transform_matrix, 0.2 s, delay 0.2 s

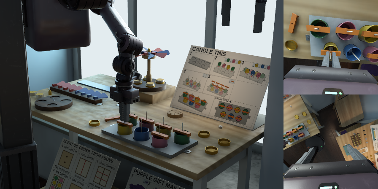R 392 -473 494, 0 0 -100, 0 -100 0, 110. L 319 56 72, 0 0 -100, 34 -94 0, 8. Base. Camera -364 -1319 665, 46 83 -31, 88 -48 0
right matrix: 1.000 0.000 -0.002 0.392 0.000 -1.000 0.003 -0.473 -0.002 -0.003 -1.000 0.494; gripper: 0.110
left matrix: 0.940 0.342 0.003 0.319 0.342 -0.940 0.003 0.056 0.004 -0.001 -1.000 0.072; gripper: 0.008
base: 0.000 0.000 0.000

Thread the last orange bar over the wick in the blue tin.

right matrix: 1.000 0.000 -0.003 0.393 0.000 -1.000 0.002 -0.473 -0.003 -0.002 -1.000 0.494
left matrix: 0.940 0.342 0.004 0.320 0.342 -0.940 0.001 0.056 0.004 0.000 -1.000 0.070; gripper: 0.020
